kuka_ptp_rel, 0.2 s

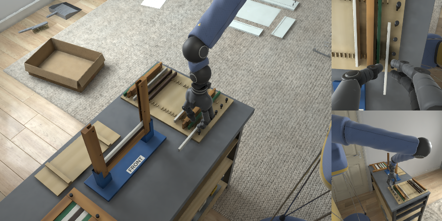R joints 76 32 -117 105 -58 -19 -13, 607 -107 82, -1 0 -100, -99 12 1, 18, tips 0 -21 177, 15 20 178, -15 20 179. Torso joints 921. Base. Camera 263 712 1189, 33 -55 -76, -87 -49 -2

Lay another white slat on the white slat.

PTP_REL {A1 -1.11, A2 -3.01, A3 0.69, A4 -2.06, A5 -0.40, A6 -0.14, A7 1.23}
GRIP(18.0)
